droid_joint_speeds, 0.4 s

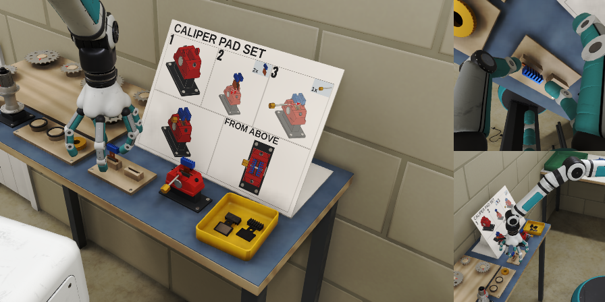R joints -21 74 59 0 47 143, 692 238 65, 0 0 -100, -54 -84 0, 74, tips 0 -31 147, 82 -27 147, 18 25 147, -43 60 147, -71 -23 147. Torso joints 860. Base. Camera -46 -294 662, 77 28 -57, 36 -93 3

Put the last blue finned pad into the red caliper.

[0.00, 0.04, -0.04, 0.00, -0.01, 0.00, 0.53, 0.000, 0.000, 0.000, 0.000, 0.000, 0.000, 0.000, 0.000, 0.000, 0.000, 0.000, 0.000, 0.000, 0.000, 0.000, 0.000, 0.000, 0.000, 0.000]
